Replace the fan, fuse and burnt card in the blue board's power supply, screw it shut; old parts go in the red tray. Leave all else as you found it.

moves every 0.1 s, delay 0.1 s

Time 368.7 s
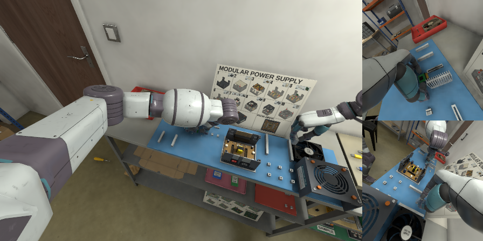C548 R626643347500600500406500534000t522545653i524575655m509556579e656592232 L519671376501600509596501473021t524471633i525413635m509446593e437593345 E514548

Lt500496500
Lt500497500i501505500
Li501505500
Lt500498500i501505500
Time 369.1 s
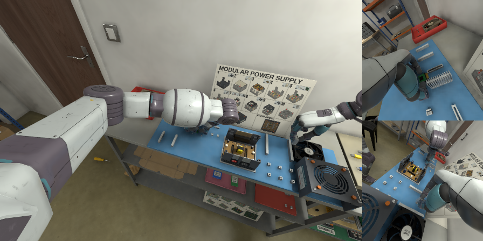C548 R626643347500600500406500534000t522545653i524575655m509556579e656592232 L518671376501600509596501473015t524467633i526417635m509446593e437593345 E514548

L500500500t500498500i501505500
Lt500497500i500505500
L500501501t500497500i500505500
Lt500500499i500501500
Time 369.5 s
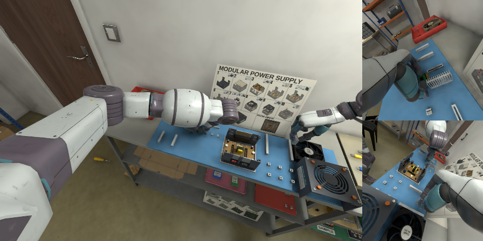C548 R626643347500600500406500534000t522545653i524575655m509556579e655592232 L518671376501600509596501473010t524465633i527422635m509446593e437593345 E514548

L500501500t500498499i500502499m500500498
Li500502498m500501496
Lt500496499i500504498
Li501504499m500500496
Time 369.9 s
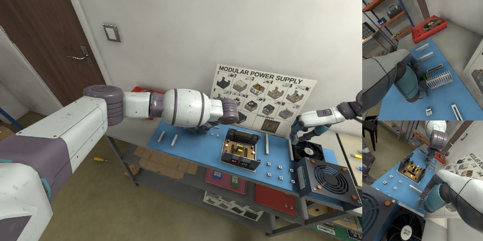C548 R626643347500600500406500534000t522545653i524575655m509556579e656592232 L518671376501600509596501473009t524465633i526423635m509446590e437593345 E514548

Lm500500496
Lm500500496
hold
Lm500499497
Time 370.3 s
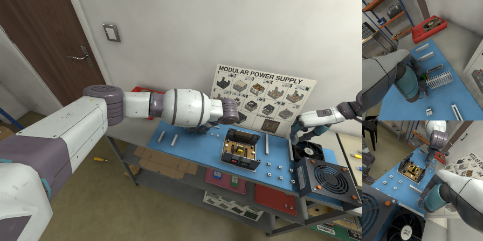C548 R626643347500600500406500534000t522545653i524575655m509556579e656592232 L518671376501600509596501473009t524464633i527423635m509446584e437593345 E514548

hold
L500500500
L500498500
L500496499
L500493497
